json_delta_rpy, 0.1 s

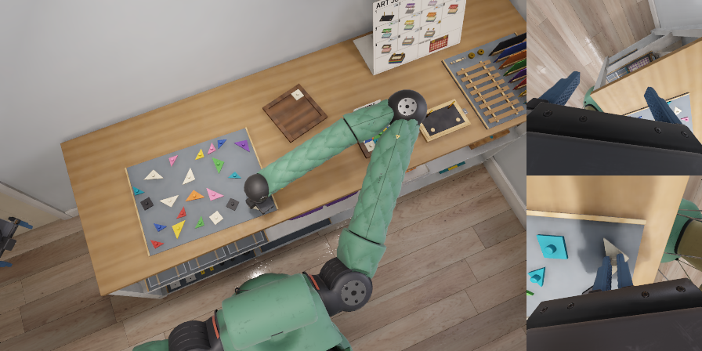R 448 -110 826, 0 0 -100, -97 -26 0, 11. L 559 631 1044, 0 0 -100, 74 -67 0, 110. Camera 102 7 2222, 30 -12 -95, -38 -92 -1

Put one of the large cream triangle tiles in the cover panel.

{"right": {"position": {"x": 1.3, "y": -1.6, "z": 9.4}, "grip": 0.00}}
